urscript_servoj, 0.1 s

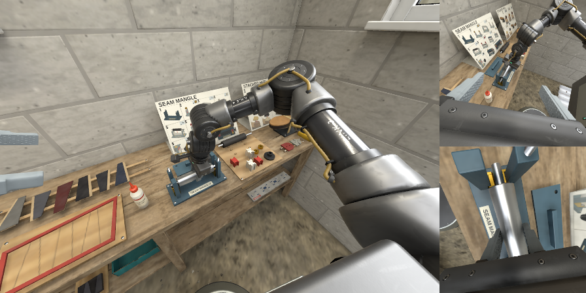R joints 106 10 -115 102 -57 -1 -105, 545 -46 885, 21 15 -97, 94 25 24, 40. L joints 168 73 -126 141 -34 23 -56, 377 212 1217, 42 -75 -51, -88 -47 -3, 110. Torso joints 671. Base. Head -17 40. Camera 133 -25 1376, 73 -22 -65, -29 -96 0
servoj([1.8547, 0.1827, -2.0020, 1.7724, -0.9926, -0.0114, -1.8244]) # right
rq_move(163) # right
servoj([2.9269, 1.2669, -2.2057, 2.4682, -0.5910, 0.3987, -0.9718]) # left
rq_move(0) # left
set_torso([0.671])
set_base([0.000, 0.000, 0.0000])
set_head([-0.2968, 0.7020])

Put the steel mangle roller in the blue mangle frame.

servoj([1.8418, 0.1837, -2.0058, 1.7800, -0.9877, -0.0322, -1.8216]) # right
rq_move(255) # right
servoj([2.9316, 1.2709, -2.2042, 2.4729, -0.5937, 0.3993, -0.9688]) # left
set_base([0.000, 0.000, -0.0001])
set_head([-0.2988, 0.7046])
